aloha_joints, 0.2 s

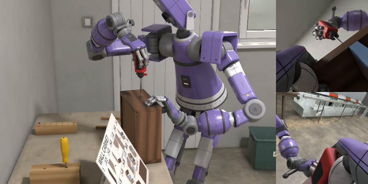R joints 107 38 -50 113 111 -84 7, 373 -22 423, -23 10 -97, 23 97 5, 33, tips -2 21 121, 22 65 124, 6 73 126, -14 67 122. L joints 29 44 -50 114 -133 -47 156, 430 51 253, 82 -58 1, 3 4 -100, 10, tips 15 -34 124, 20 -59 126, 3 -59 125, -13 -58 122. Torso joints 447. Base. Camera 1644 1007 791, -74 -61 -29, -64 77 -1
[0.508, 0.762, -0.865, 1.985, -2.318, -0.825, 2.731, 0.10, 0.015, -0.034, 0.124, 0.020, -0.059, 0.126, 0.003, -0.059, 0.125, -0.013, -0.058, 0.122, 1.860, 0.659, -0.877, 1.965, 1.931, -1.472, 0.114, 0.35, -0.002, 0.021, 0.121, 0.022, 0.065, 0.124, 0.006, 0.073, 0.126, -0.014, 0.067, 0.122, 0.447, 0.000, 0.000, 0.000]

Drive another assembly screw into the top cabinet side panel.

[0.508, 0.758, -0.864, 1.983, -2.314, -0.823, 2.730, 0.00, 0.019, -0.070, 0.106, 0.020, -0.034, 0.115, 0.005, -0.048, 0.120, -0.012, -0.049, 0.118, 1.845, 0.670, -0.887, 1.981, 1.912, -1.461, 0.133, 0.19, 0.019, 0.070, 0.100, 0.020, 0.040, 0.113, 0.005, 0.054, 0.119, -0.011, 0.058, 0.119, 0.446, 0.000, 0.000, 0.000]
